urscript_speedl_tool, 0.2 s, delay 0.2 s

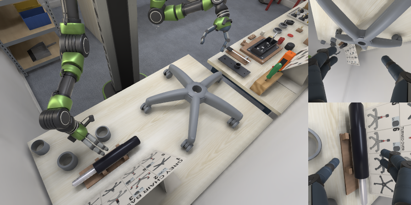R -204 749 270, 66 69 -28, 46 -68 -58, 88, tips 0 -53 145, 12 52 147, -12 52 147. L 339 579 776, -37 64 -68, 92 14 -37, 95, tips 0 57 146, 12 -56 147, -12 -55 147. Base. Camera 855, 4 83 56, 100 -4 0

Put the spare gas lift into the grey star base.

speedl(in_tool([0.002, 0.000, 0.011, 0.00, 0.00, 0.00]), a=5) # right
rq_move(79) # right
set_thumb([0.000, 0.008, -0.003]) # right
set_index([0.000, -0.005, 0.001]) # right
set_middle([0.000, 0.000, 0.000]) # right
speedl(in_tool([0.000, 0.000, 0.000, 0.00, 0.00, 0.00]), a=5) # left
rq_move(61) # left
set_thumb([0.000, 0.000, 0.000]) # left
set_index([0.000, 0.000, 0.000]) # left
set_middle([0.000, 0.000, 0.000]) # left
set_base([0.000, 0.000, 0.00])
